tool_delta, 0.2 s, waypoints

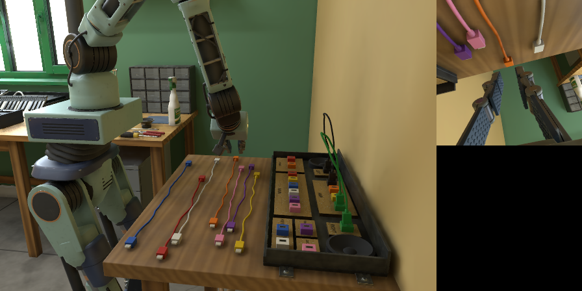R 47 326 1054, 12 64 76, -99 0 16, 24. Base. Camera 384, 0 29 96, 100 1 0

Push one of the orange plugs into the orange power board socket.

R500500499500501499501 B500500500
